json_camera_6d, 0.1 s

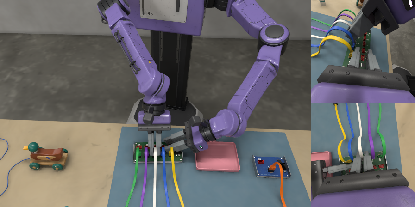R -2 145 799, 2 97 25, -100 2 -1, 10. L 43 135 844, -86 36 36, -2 -73 69, 23. Camera 1531, -1 -69 -72
{"right": {"position": [-0.002, 0.145, 0.799], "rotation": [0.010, 0.250, -0.968, -1.000, 0.017, -0.006], "gripper": 0.010}, "left": {"position": [0.043, 0.135, 0.844], "rotation": [-0.515, -0.581, -0.630, -0.019, -0.727, 0.686], "gripper": 0.023}}

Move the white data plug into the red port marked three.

{"right": {"position": [-0.003, 0.144, 0.795], "rotation": [0.010, 0.257, -0.966, -1.000, 0.018, -0.006], "gripper": 0.000}, "left": {"position": [0.044, 0.146, 0.854], "rotation": [-0.536, -0.561, -0.631, -0.018, -0.739, 0.673], "gripper": 0.023}}
